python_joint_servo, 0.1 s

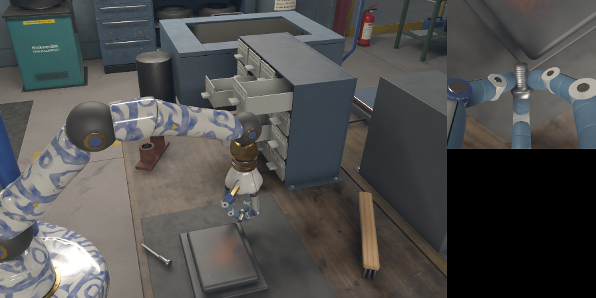R joints -22 36 19 74 -11 71 -104, 511 304 49, 0 1 -100, -82 57 0, 12, tips 0 -14 145, 13 7 145, -11 6 145. Torso joints 524. Camera 706 -448 729, -27 81 -53, 95 31 0
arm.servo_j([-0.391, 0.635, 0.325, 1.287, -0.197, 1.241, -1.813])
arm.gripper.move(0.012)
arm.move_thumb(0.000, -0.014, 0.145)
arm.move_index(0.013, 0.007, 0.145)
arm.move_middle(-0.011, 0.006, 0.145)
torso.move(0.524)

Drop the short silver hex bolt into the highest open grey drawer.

arm.servo_j([-0.397, 0.615, 0.337, 1.220, -0.182, 1.309, -1.809])
arm.gripper.move(0.000)
arm.move_thumb(0.000, -0.010, 0.143)
arm.move_index(0.008, 0.005, 0.143)
arm.move_middle(-0.004, 0.002, 0.141)
